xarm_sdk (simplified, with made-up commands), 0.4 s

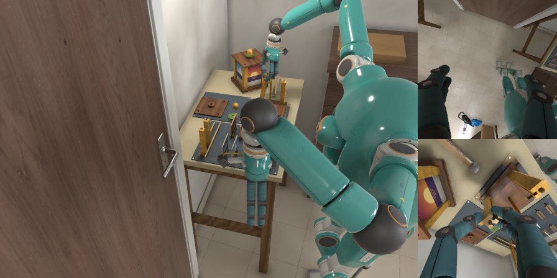R 318 -582 149, 16 11 -98, -50 87 2, 14, tips 0 -16 144, 12 14 146, -12 15 146. L 398 351 417, 0 -1 -100, 0 -100 1, 126, tips 0 75 145, 12 -74 147, -12 -74 147. Base. Camera 430 937 1111, 9 -74 -66, -100 -7 -5
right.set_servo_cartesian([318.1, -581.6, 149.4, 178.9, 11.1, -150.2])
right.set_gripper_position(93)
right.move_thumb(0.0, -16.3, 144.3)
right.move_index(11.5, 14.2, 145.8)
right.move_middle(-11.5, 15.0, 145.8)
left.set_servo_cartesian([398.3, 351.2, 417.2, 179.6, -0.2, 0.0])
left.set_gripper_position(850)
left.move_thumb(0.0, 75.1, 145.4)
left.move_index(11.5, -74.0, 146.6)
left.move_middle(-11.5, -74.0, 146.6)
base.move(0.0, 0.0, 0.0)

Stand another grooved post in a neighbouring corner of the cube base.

right.set_servo_cartesian([322.7, -578.7, 145.2, 178.9, 8.3, -150.2])
right.set_gripper_position(3)
right.move_thumb(0.0, -6.4, 140.4)
right.move_index(11.5, 5.6, 142.9)
right.move_middle(-11.5, 6.2, 142.7)
left.set_servo_cartesian([398.4, 351.3, 417.1, 179.6, -0.2, 0.1])
base.move(-0.1, 0.1, 0.0)
